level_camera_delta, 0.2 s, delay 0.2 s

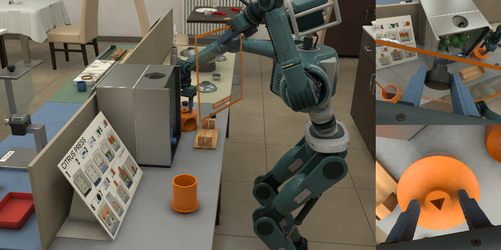R -23 832 2007, 0 100 0, -87 0 49, 57. L 118 361 1464, -60 67 44, 60 1 80, 35. Base. Camera 1685, 0 41 91, 100 1 0

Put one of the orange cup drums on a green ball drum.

R500504500500500500500 L501499500500500500465 B500500500
